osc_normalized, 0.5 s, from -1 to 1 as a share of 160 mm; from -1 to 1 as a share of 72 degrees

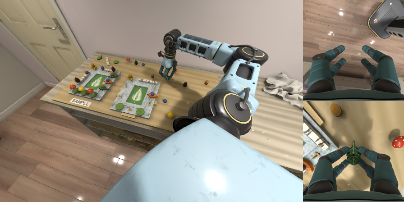R 387 -507 914, 0 0 -100, -12 -99 0, 19, tips 19 -17 130, 19 18 130, -19 19 131, -19 -19 131. L 311 400 970, 0 0 -100, -78 -63 0, 39, tips 19 27 131, 19 -28 131, -19 -28 131, -19 28 131. Base. Head -47 53. Camera 102 -54 1343, 41 -44 -80, -73 -68 0

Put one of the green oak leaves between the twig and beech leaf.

[-0.007, 0.349, 0.085, 0.001, 0.001, 0.447, 0.93, 0.000, 0.000, 0.000, 0.000, 0.000, 0.000, 0.000, 0.000, 0.000, 0.000, 0.000, 0.000, 0.000, 0.000, 0.000, 0.000, 0.000, 0.000, 0.29, 0.000, 0.000, 0.000, 0.000, 0.000, 0.000, 0.000, 0.000, 0.000, 0.000, 0.000, 0.000, 0.000, 0.000, 0.000, 0.000, 0.000]
